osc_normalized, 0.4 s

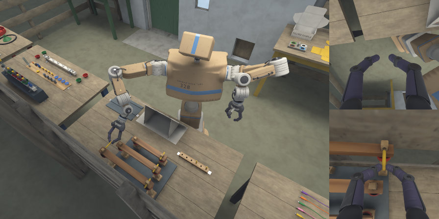R 536 -503 1118, 74 -35 -57, -43 -91 1, 5, tips 0 -12 146, 0 10 146. L 307 261 1204, 2 4 -100, -53 -85 -5, 20, tips 0 19 146, 0 -18 147. Base. Camera 1056 -22 2200, -60 -13 -79, -16 99 -4

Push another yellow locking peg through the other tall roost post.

[0.038, -0.018, -0.009, 0.000, 0.000, 0.000, 1.00, 0.000, 0.000, 0.000, 0.000, 0.000, 0.000, 0.000, 0.000, 0.000, 0.000, 0.000, 0.000, 0.67, 0.000, 0.000, 0.000, 0.000, 0.000, 0.000, 0.000, 0.000, 0.000]
